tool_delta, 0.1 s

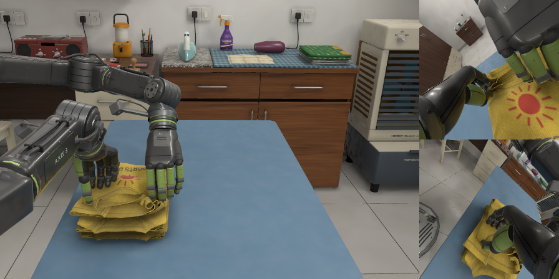R -243 440 797, -1 100 2, -3 -2 100, 42, tips 15 18 124, 21 75 125, 4 76 125, -13 76 122, -27 78 110. L -106 453 805, 0 100 -6, -8 6 99, 0, tips 16 -48 121, 22 -60 126, 3 -58 125, -12 -54 122, -28 -56 109. Base. Camera 517, 1 37 93, 100 -2 0

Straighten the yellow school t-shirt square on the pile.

R500500502500500500501t500500500i500500500m500500500r500500500l500500500 L500500501t503479489i498518492m501507497r500500500l500500500 B500500500
